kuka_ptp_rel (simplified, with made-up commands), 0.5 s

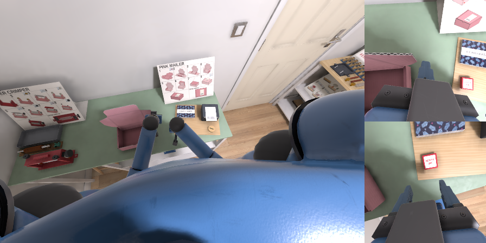R joints -33 -7 112 -10 -95 41, 393 -53 896, 24 -4 -97, -17 -99 0, 68. L joints -25 -5 109 -14 -69 11, 512 73 933, 62 -3 -79, -20 -97 -11, 0. Torso joints 764. Base. Camera 90 -14 1668, 42 -10 -90, -22 -97 0

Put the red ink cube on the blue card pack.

R: PTP_REL {A1 0.12, A2 0.06, A3 -0.10, A4 0.06, A5 0.04, A6 -0.10}
L: PTP_REL {A1 -0.01, A2 0.12, A3 -0.16, A4 0.00, A5 0.00, A6 0.01}
L: GRIP(0.3)
SET_base({forward 1.5, left -11.0, turn_left -0.01})
